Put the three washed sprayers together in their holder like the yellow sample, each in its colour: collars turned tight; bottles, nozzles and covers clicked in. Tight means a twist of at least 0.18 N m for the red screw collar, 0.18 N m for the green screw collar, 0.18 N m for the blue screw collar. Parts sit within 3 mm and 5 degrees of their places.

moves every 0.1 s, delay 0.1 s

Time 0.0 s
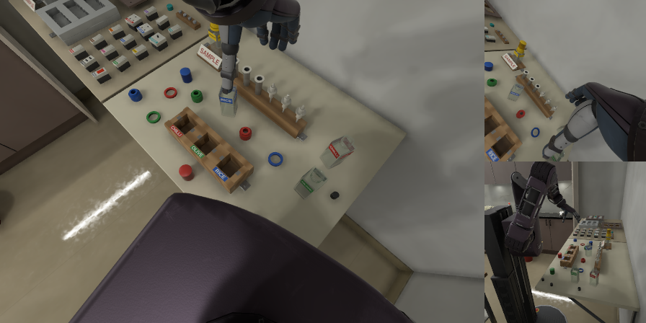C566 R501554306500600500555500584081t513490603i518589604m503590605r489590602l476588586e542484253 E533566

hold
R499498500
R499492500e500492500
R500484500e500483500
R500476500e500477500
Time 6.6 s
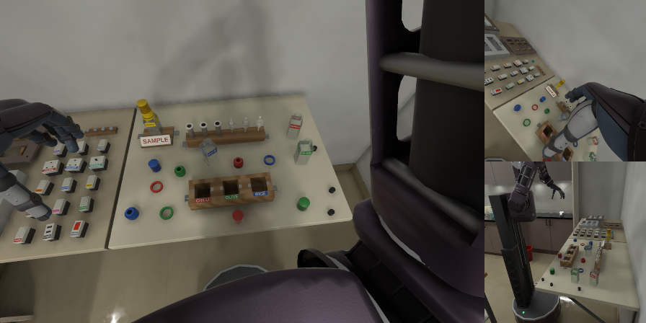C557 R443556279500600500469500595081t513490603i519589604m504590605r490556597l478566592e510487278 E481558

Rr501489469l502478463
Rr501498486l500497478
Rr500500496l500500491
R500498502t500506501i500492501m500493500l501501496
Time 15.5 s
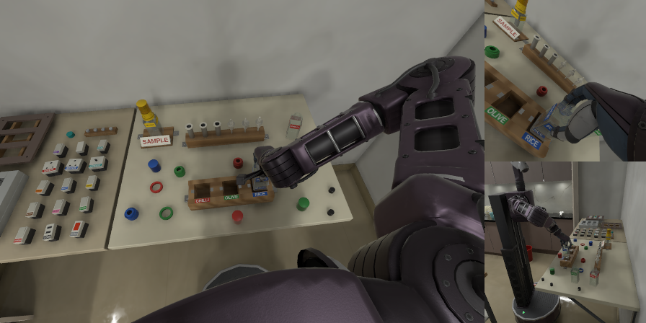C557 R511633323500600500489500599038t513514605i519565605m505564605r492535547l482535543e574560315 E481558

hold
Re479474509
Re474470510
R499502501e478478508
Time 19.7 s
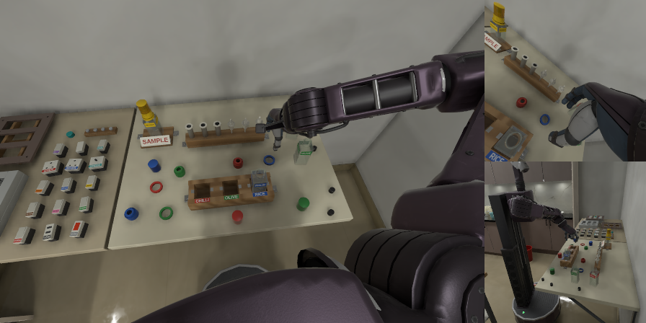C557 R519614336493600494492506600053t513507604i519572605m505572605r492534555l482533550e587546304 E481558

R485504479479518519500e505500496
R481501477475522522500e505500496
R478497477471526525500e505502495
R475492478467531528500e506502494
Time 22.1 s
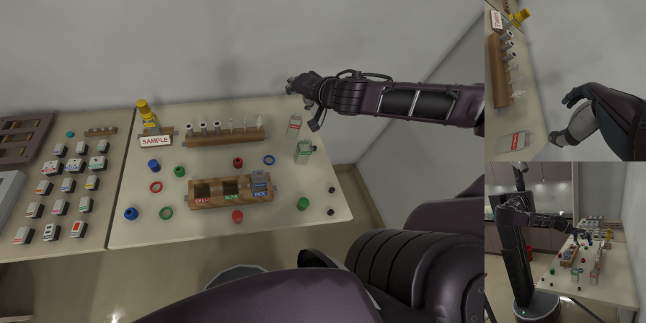C557 R541607365513590542442473577053t513507604i519572605m505572605r492534555l482533550e600552290 E481558

R520518484480530513500
R515514485484525510500
R511511487487519508500
R507508490491513505500
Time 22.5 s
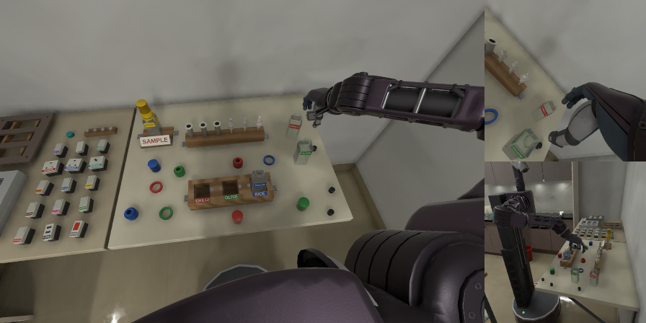C557 R550616357503600507489493599053t513507604i519572605m505572605r492534555l482533550e601553288 E481558

R504504494495508503500
R501501497
R499500499499501500500
hold
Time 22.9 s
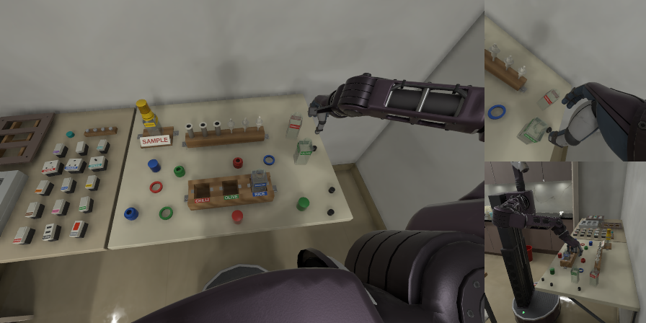C557 R552618354499600500499500600053t513507604i519572605m505572605r492534555l482533550e601554287 E481558

R499499500
hold
Rt500495500i500505500m500505500
R499500500
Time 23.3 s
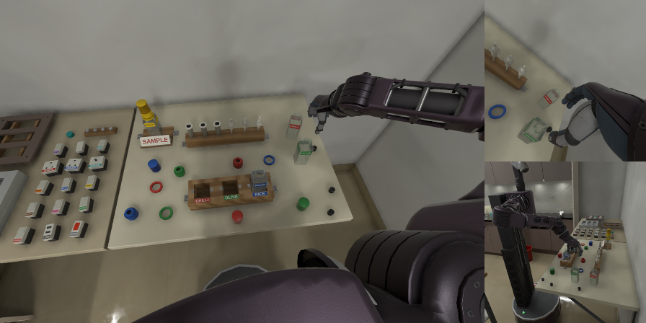C557 R552618354500600500499500600053t513507604i519572605m505572605r492534555l482533550e601554288 E481558

R499510500
R499529500501500499500
R499541500
R499542499
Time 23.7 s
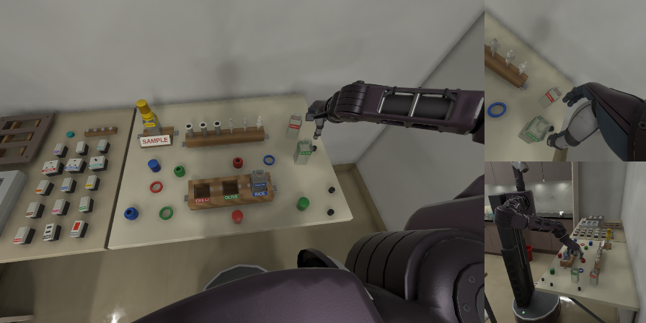C557 R552625355500600500499500600062t513502604i519577605m505577605r492534555l482533550e600554289 E481558

R499530499
R499515499
R499503499
hold
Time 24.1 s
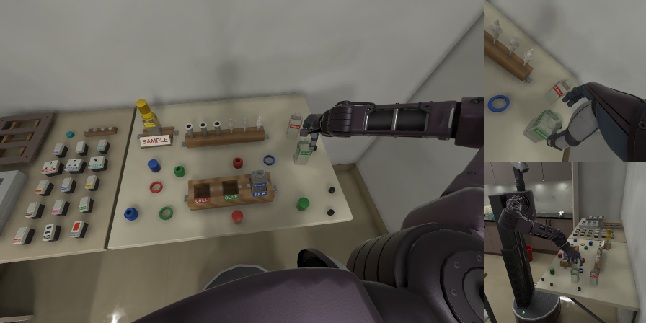C557 R552635354500600501499499600062t513502604i519577605m505577605r492534555l482533550e597557293 E481558

hold
R500514499t500507500i500495500m500495500
R500527499
R499529499500499500500t500507500i500495500m500495500
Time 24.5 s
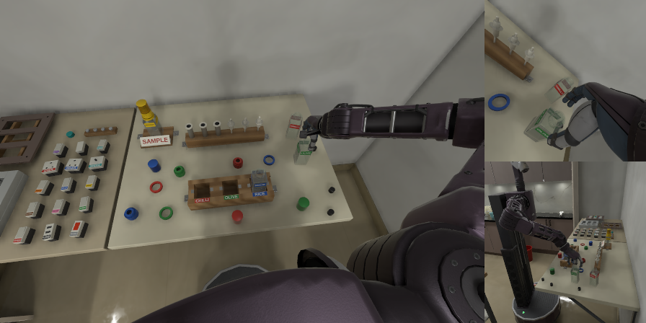C557 R552639354500600501499499600057t513505604i519574605m505574605r492534555l482533550e597557294 E481558

R499521500t500505500i500495500m500495500
R499511499t500505500i500495500m500495500
R499504499t500504500i500495500m500495500
Rt500504500i500495500m500495500
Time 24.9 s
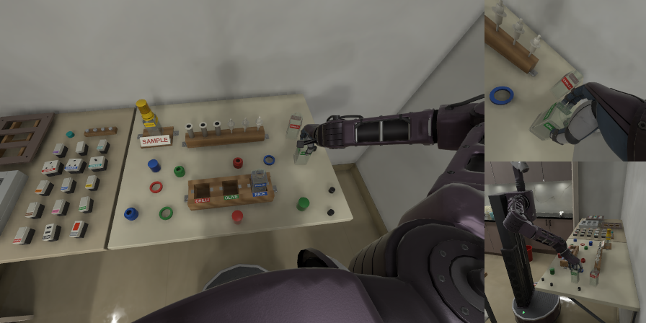C557 R552646354500600500499500600044t513512604i519568605m505568605r492534555l482533550e594561297 E481558

Rt500504500i501500500m500495500
Rt501512499i500495500m500495499l500500499
Rt502525494i499488498m500490497r500500497l500500498
Rt503535488i498482496m500484494
Rl501500498
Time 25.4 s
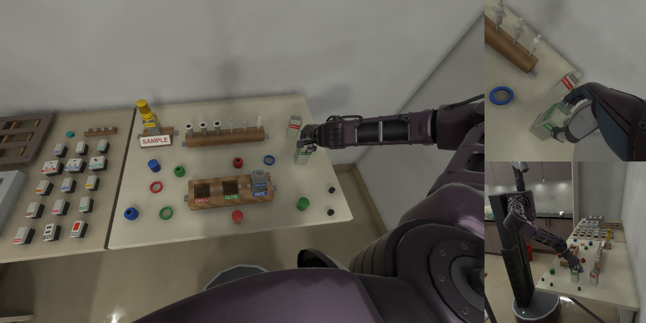C557 R552646354500600501499499600040t513514604i520566605m505566605r492534554l482533549e594561297 E481558

Rt503534488i499480496m499481494r499500498l501500498
Rr499500498
Rr500500498l500500498
R498491499500496500500e505499494
R497476498500491500500t503535487r500500498l500500498e512496485
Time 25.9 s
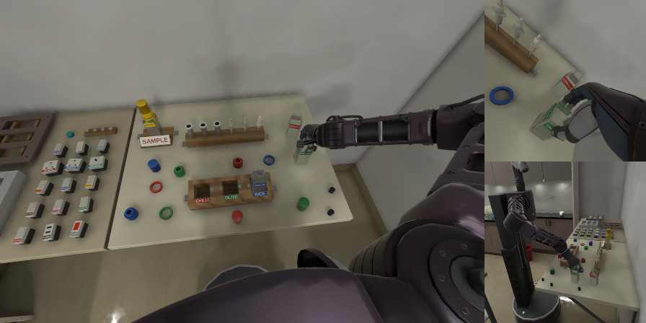C557 R552646354500600500498500600038t513515604i520565605m505565605r492534551l482533546e595561296 E481558

R491461495500485500500
R483453490500479500500
R472452485500474500500r500501498l500501499
R463457480500472500500
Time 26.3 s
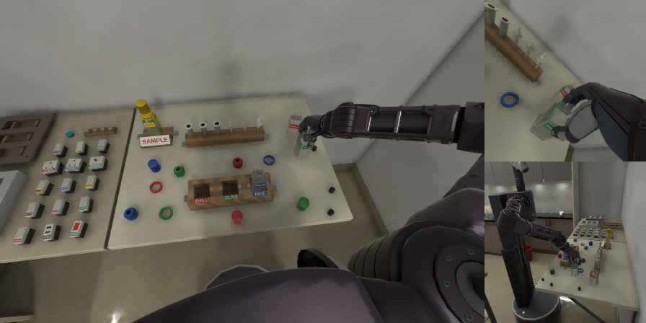C557 R549634353500600500480500598038t513515604i520565605m505565605r492534549l482533545e599558291 E481558

R456464476500472500500
R452471474500472500500
R450475474500472500500
R449477473500472500500t504535487i498481495r500501499l500501499
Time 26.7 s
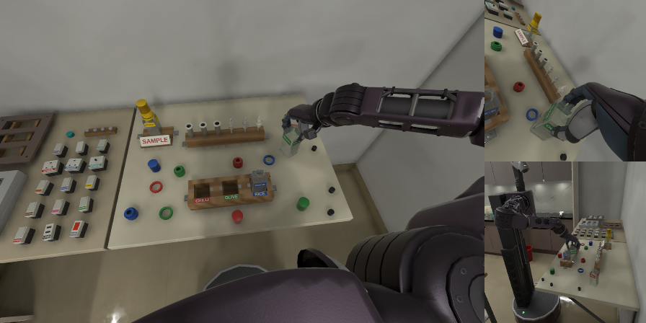C557 R533619344500600501445499583038t512515604i520565605m505565605r492535548l482534544e600555289 E481558

R449479473499472500500e483486522
R449481472499472500500
R448484472500472500500
R447489471500473500500
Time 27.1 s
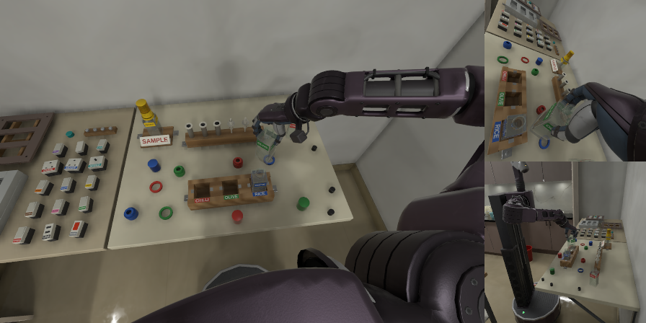C557 R510609332500600500414500552038t513515604i520565605m505565605r492536547l482535543e590548301 E481558

R450502473499473500500
R455519476499473500500e460500531
R467536483500473501500e466508525
R482547490500474501500
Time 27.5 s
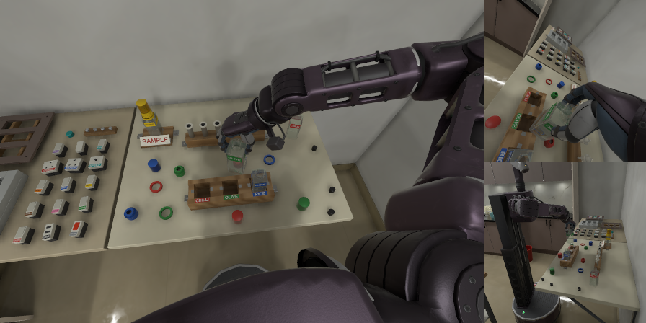C557 R493610323501600500402501521038t513515604i520565605m505565605r492536547l482535543e579547311 E481558

R495548496500479500500
R500541498500486500500
R500527499501493500500
R500513499
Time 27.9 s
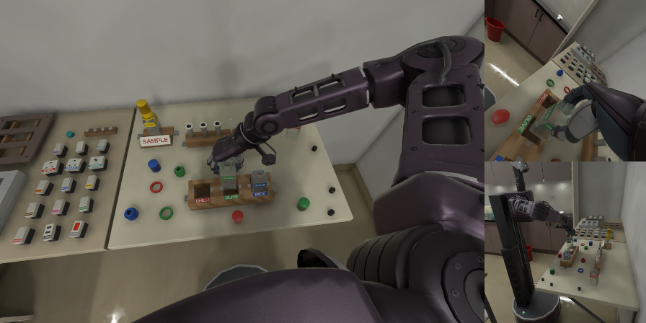C557 R489629321500600500400500491038t513515605i520565605m505565605r492536547l482535543e570555317 E481558

hold
R500499499500500500500
hold
hold
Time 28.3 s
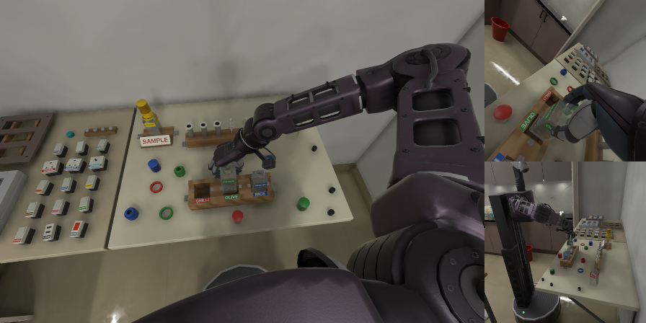C557 R489632321500600500401500489038t513515605i520565605m505565605r492536547l482535543e569557318 E481558

R501503499
R502509499
R502519499500499500500
R501526499
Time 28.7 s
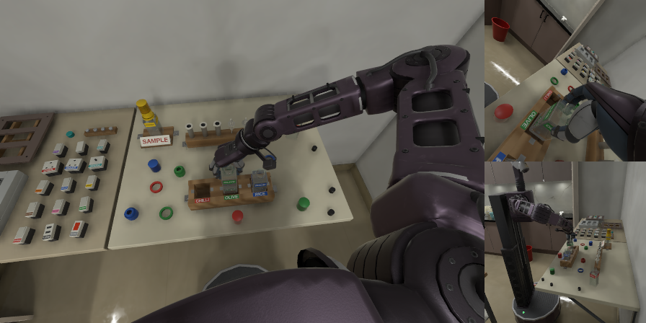C557 R489634321500600500401500489038t513515605i520565605m505565605r492536547l482535543e569557318 E481558

R500523499
R499516499e494507502
R499507499m500483495
hold
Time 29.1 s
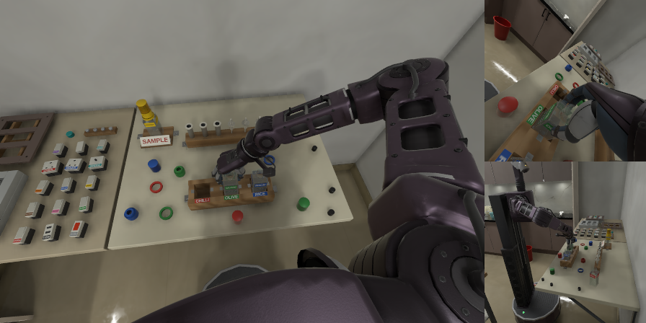C557 R490643321500600500401500488038t513515605i520565605m504565605r492536547l482535543e567562318 E481558

hold
R499500499t501519496i499490499m500491498
Rt500499500i500499500m500499500
Rt500498500i500502500m500502500
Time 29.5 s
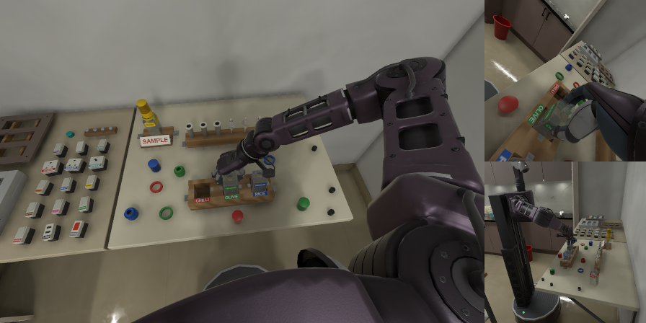C557 R490643321500600500401500488040t513514605i520566605m505566605r492536547l482535543e567562318 E481558

Rt500496500i500504500m500504500
Rt500491500i500509500m500509500r500500501l500500501
Rt500492500r500499505l501498502
Rt500496500i500502500m500503500r500499504l500498504
